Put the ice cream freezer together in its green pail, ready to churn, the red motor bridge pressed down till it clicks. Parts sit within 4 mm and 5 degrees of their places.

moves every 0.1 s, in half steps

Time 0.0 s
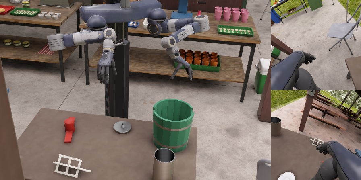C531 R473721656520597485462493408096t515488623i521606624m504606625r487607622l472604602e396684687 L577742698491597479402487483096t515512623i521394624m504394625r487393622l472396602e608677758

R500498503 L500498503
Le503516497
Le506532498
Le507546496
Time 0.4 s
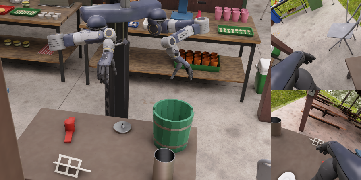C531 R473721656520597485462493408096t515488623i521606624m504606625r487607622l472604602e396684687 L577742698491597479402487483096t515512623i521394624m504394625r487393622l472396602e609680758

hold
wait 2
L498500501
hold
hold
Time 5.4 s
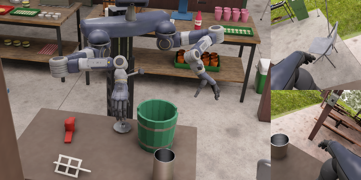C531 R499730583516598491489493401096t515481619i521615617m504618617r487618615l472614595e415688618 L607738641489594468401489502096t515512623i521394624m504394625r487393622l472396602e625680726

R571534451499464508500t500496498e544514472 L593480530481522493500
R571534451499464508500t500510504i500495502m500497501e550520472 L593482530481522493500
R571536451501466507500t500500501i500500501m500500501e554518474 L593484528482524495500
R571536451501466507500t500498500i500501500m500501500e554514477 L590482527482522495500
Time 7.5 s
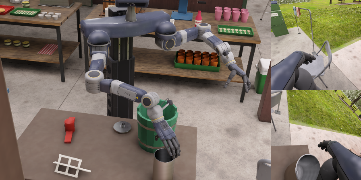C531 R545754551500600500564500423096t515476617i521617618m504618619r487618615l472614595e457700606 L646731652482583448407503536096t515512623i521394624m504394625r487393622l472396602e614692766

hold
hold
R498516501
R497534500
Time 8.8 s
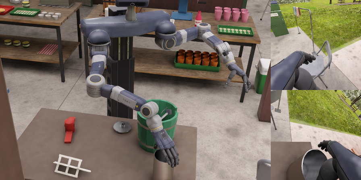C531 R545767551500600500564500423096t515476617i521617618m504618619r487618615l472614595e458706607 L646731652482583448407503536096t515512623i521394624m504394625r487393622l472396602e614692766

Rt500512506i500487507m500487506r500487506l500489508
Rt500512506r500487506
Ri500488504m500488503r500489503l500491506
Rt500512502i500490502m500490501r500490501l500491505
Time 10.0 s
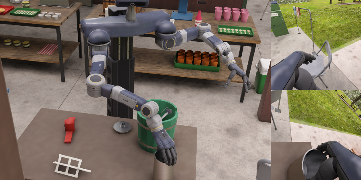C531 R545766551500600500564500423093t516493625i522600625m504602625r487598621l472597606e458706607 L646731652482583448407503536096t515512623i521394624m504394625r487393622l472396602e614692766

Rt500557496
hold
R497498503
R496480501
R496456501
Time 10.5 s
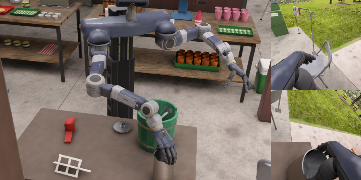C531 R545764551500600500564500423093t516493624i522600625m504602625r487598621l472596606e458705607 L646731652482584448407502536096t515512623i521394624m504394625r487393622l472396602e614692766

R498426501500498500500
R498406501500494500500e499456496
R500394503499492498500e499452496
R497394503500492500500e503454497
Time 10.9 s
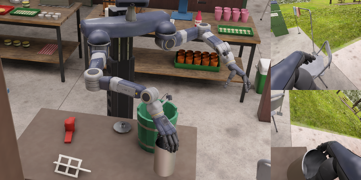C531 R545744551500600500568500426093t516493624i522600625m504602625r487598621l472596606e456697606 L646731652482583448407503536096t515512623i521394624m504394625r487393622l472396602e614692766

R497398503502490499500t499557496e507454499
R498398501502490499500e510456502
R498398501500490500500e518456503
R498398501500490500500e521456506
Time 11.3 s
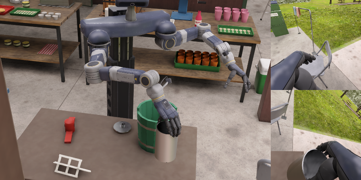C531 R545722551500600500573500432093t515493624i522600625m504602625r487598621l472596606e458687606 L646731652482583448407503536096t515512623i521394624m504394625r487393622l472396602e614692766

R497400503500492500500e521456508
R497410503500492500500e522460510
R497430503500494500500e524468509
R496452501500496500500e519478507
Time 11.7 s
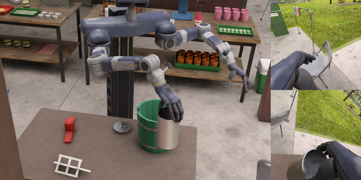C531 R545705551500600501577500436093t515493624i522600625m504602625r487598621l472596606e462678608 L646731652482583448407503536096t515512623i521394624m504394625r487393622l472396602e614692766

R496474501t499556497i498466501m501480500r502489501
hold
R497498503
hold
hold
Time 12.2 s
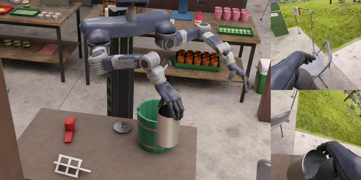C531 R545703551500600501577500436093t515493624i522600625m504602625r487598621l472596606e463676608 L646731652482584448407503536096t515512623i521394624m504394625r487393622l472396602e614692766

hold
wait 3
B497499500
B487495500
B474490500
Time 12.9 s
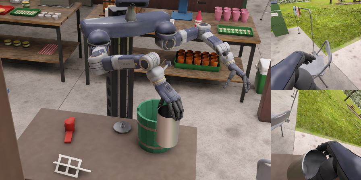C531 R544704552500600501577501436093t515493624i522600625m504602625r487598621l472596606e461676610 L645732653482584448407502536096t515512623i521394624m504394625r487393622l472396602e612692768

B462485500
R484488512 B453482500
B447479500
B446479500
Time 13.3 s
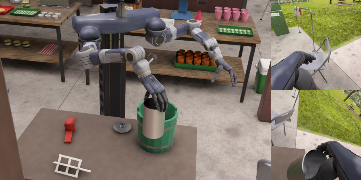C531 R527702568500600500577500436093t515493624i522600625m504602625r487598621l472596606e445676625 L629730669482583448407503536096t515512623i521394624m504394625r487393622l472396602e596692783

B449480500
B455483500
B464487500
B476491500
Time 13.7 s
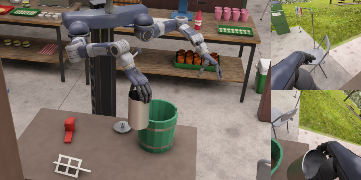C531 R511703583500600501577500436093t515493624i522600625m504602625r487598621l472596606e431677640 L613730684482583448407503536096t515512623i521394624m504394625r487393622l472396602e581692797

Rt499555497i497465501r502488501 B490496500
hold
hold
hold
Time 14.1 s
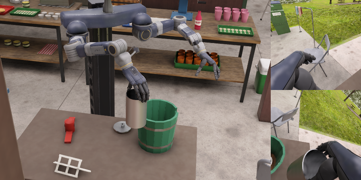C531 R510703584500600501577501436093t515492624i521600625m504602625r487598621l472596606e429677642 L612731685482584448407502536096t515512623i521394624m504394625r487393622l472396602e579692799

hold
hold
hold
hold
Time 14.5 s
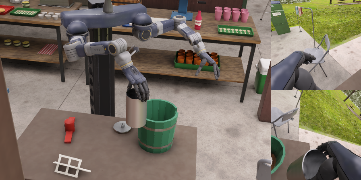C531 R510702585500600500577500436093t515492624i521600625m504601625r487598621l472596606e428676642 L611730686482583448407503536096t515512623i521394624m504394625r487393622l472396602e579692800

hold
hold
R508496522500494500500
R524496546500488500500
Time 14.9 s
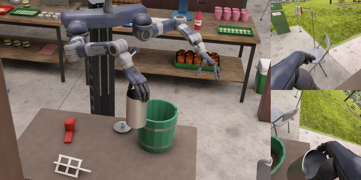C531 R511703586500600501578501438093t514492624i521599625m504601625r487598621l472596606e428677642 L612731685482584448407502536096t515512623i521394624m504394625r487393622l472396602e579692800

R541496565499482498500
R551498577499476498500
R557498583500474500500e524502503
R558498588500474500500e528498505
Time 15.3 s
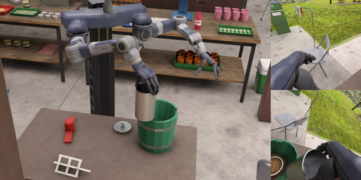C531 R522703602500600500587500451093t514492624i521599625m504601625r487598621l472596606e431678642 L611731685482584448407503536096t515512623i521394624m504394625r487393622l472396602e579692800

R558500588500474500500e532502506
R555504585500474500500t500554498i498466501e538508507
R545522572500476500500e532516504
R536542556502482499500e517526501
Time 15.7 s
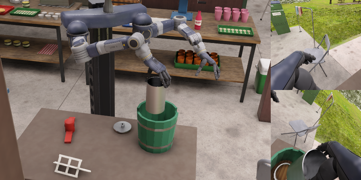C531 R535706620500600500595500470093t514492624i521599625m504601625r487598621l472596606e438679643 L612731685482583448407503536096t515512623i521394624m504394625r487393622l472396602e579692800

R518556532502490499500e507532496
R505558514e496532495
R498552504
R497542503
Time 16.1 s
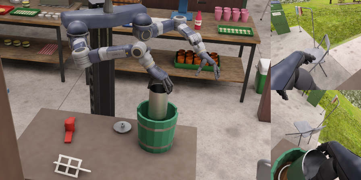C531 R538719624500600501597500474093t514492624i521599625m504601625r487598621l472596606e438686642 L611731685482584448407503536096t515512623i521394624m504394625r487393622l472396602e579692799

R496522501
hold
hold
hold
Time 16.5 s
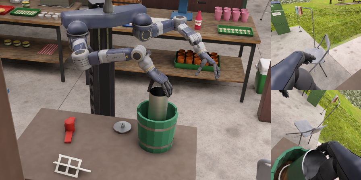C531 R538723624500600501597500474093t514492624i521599625m504601625r487598621l472596606e437688642 L611731685482583448407503536096t515512623i521394624m504394625r487393622l472396602e579692800

hold
R497494500
hold
hold
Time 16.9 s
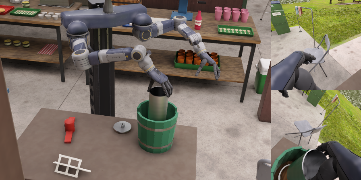C531 R538722624500600501596500474093t514492624i521599625m504601625r487598621l472596606e437688642 L611731685482583448407503536096t515512623i521394624m504394625r487393622l472396602e579692800

hold
R497518503497500500500
R497544503
R494566502e495532497
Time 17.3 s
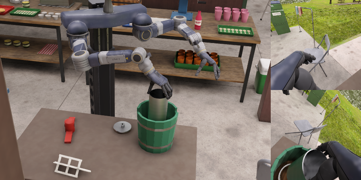C531 R538727624500600500597500474093t514492624i521599625m504601625r487598621l472596606e437691641 L611731685482583448407503536096t515512623i521394624m504394625r487393622l472396602e579692800

R495576504e496536498
R497580503t501553498i497466501r502488502e500542500
R498580504e501542502
R497578505497500500500e500538503
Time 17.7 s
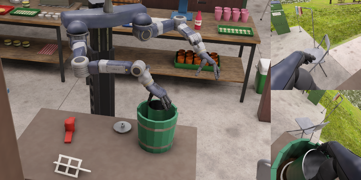C531 R538746624500600500597500474093t515492624i521599626m504601625r487597622l472596606e435700641 L611731685482583448407503536096t515512623i521394624m504394625r487393622l472396602e579692800

R495572504m502481500r502490501e498538504
R497554503e501528504
R496540501
R498526501
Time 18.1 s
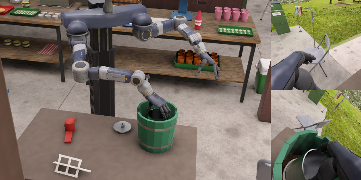C531 R538759625500600499596500474093t515491624i521599626m504601626r487597622l472596606e435706642 L611731685482584448407503536096t515512623i521394624m504394625r487393622l472396602e579692800

R497522503
R497512503
hold
hold
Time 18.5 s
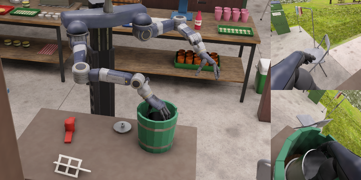C531 R538763625500600498596499474093t515491624i521599626m504601626r487597622l472596606e435708642 L611731685482583448407503536096t515512623i521394624m504394625r487393622l472396602e579692800

R496502501t499527503i499483502m501491500r501495501
Rt500499500i500499500m500499500r500499500
Rt500499500i500501500m500501500r500502500l500501499
Rt500498500i499502500m500503500r500503500l500503499
Rt500499500i500503500m500504500r500504500l500504498
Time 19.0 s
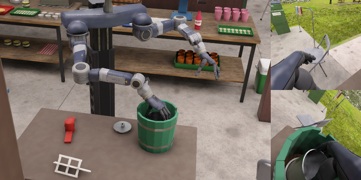C531 R538763625500600499596500474096t515487623i521603625m504604626r487600623l472598605e435708642 L611731685482583448407503536096t515512623i521394624m504394625r487393622l472396602e579692799

Rt500498499i500504499m500505499r500506499l500507497
Ri500504499m500503500r500506499l500506496
Rr500505499
Rt500501501i500502499
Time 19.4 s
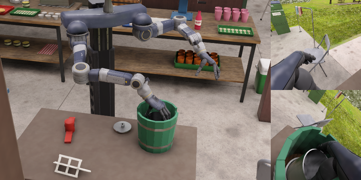C531 R538763625500600499596500474096t515485622i521607624m504607625r487607621l472602603e435708642 L611731685482583448407503536096t515512623i521394624m504394625r487393622l472396602e579692799

Ri500501500
R498486501t500495497i500505497m500505496r500506497l500506496
R498468501t500495497i500504498
R498448501i500503498
